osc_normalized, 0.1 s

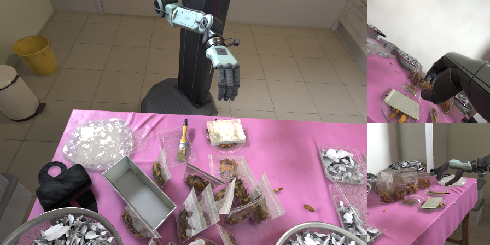R 211 498 155, 31 55 -78, 37 69 63, 26, tips 19 34 149, 27 78 150, 5 79 150, -16 79 146. Camera 656 769 678, -39 -42 -82, -78 62 6

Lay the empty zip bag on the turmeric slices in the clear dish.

done
